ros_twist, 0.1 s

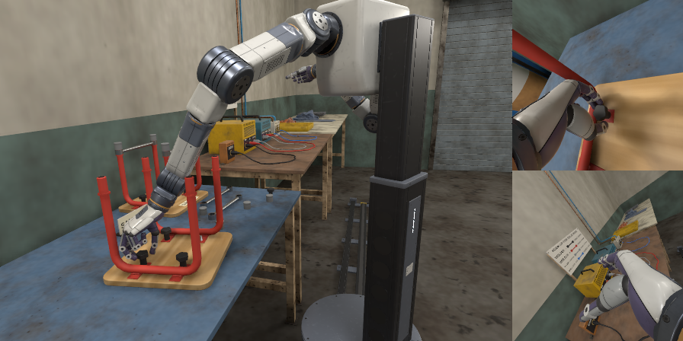R 570 -232 1261, 85 46 -25, 49 -86 11, 96, tips 15 -12 123, 21 106 124, 4 106 125, -13 107 122, -28 104 102. L 250 706 781, -1 0 -100, -28 -96 0, 33, tips 15 -22 124, 24 -71 126, 6 -70 125, -10 -40 58, -22 -40 53. Base. Camera -559 958 1201, 75 -62 -25, -65 -76 -4

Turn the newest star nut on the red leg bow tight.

right_twist: {linear: {x: 0.000, y: 0.000, z: 0.000}, angular: {x: 0.00, y: 0.00, z: 0.00}}
right_gripper: {position: 0.096}
right_thumb: {thumb_x: 0.000, thumb_y: 0.000, thumb_z: 0.000}
right_index: {index_x: 0.000, index_y: 0.000, index_z: 0.000}
right_middle: {middle_x: 0.000, middle_y: 0.000, middle_z: 0.000}
right_ring: {ring_x: 0.000, ring_y: 0.000, ring_z: 0.000}
right_little: {little_x: 0.000, little_y: 0.000, little_z: 0.000}
left_twist: {linear: {x: 0.000, y: 0.000, z: 0.000}, angular: {x: 0.00, y: 0.00, z: 1.62}}
left_gripper: {position: 0.040}
left_thumb: {thumb_x: 0.000, thumb_y: 0.000, thumb_z: 0.000}
left_index: {index_x: 0.000, index_y: 0.000, index_z: 0.000}
left_middle: {middle_x: 0.000, middle_y: 0.000, middle_z: 0.000}
left_ring: {ring_x: 0.000, ring_y: 0.000, ring_z: 0.000}
left_little: {little_x: 0.005, little_y: 0.010, little_z: 0.008}
cmd_vel: {linear: {x: 0.000, y: 0.000}, angular: {z: 0.00}}
